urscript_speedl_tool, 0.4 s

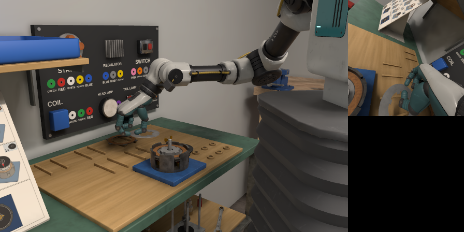R -129 324 909, -3 100 0, -93 -3 -37, 6, tips 17 29 107, 19 56 108, 7 44 70, -10 40 62, -20 37 58. Base. Camera 405, 0 27 96, 100 -1 0

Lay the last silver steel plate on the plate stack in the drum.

speedl(in_tool([0.189, -0.035, -0.096, 0.04, -0.09, 0.04]), a=5)
rq_move(255)
set_thumb([0.000, 0.000, 0.000])
set_index([0.000, 0.000, 0.000])
set_middle([0.000, 0.000, 0.000])
set_ring([0.000, 0.000, 0.000])
set_little([0.000, 0.000, 0.000])
set_base([0.000, 0.000, 0.000])
